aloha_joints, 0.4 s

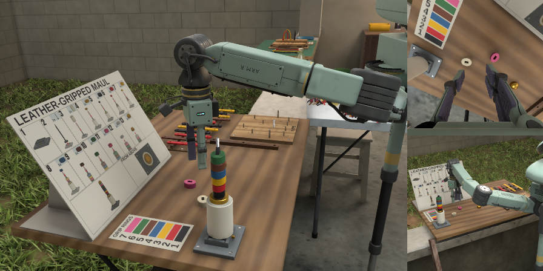R joints -63 107 80 82 74 102 -33, 749 192 113, 0 1 -100, 20 -98 -1, 44. Torso joints 607. Base. Camera 735 983 492, 0 -92 -38, -100 1 -4
[-1.102, 1.870, 1.403, 1.428, 1.297, 1.777, -0.584, 0.37, 0.607, 0.000, 0.000, 0.000]

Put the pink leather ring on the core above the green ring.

[-1.001, 1.799, 1.433, 1.442, 1.362, 1.734, -0.230, 0.34, 0.607, 0.000, 0.000, 0.000]
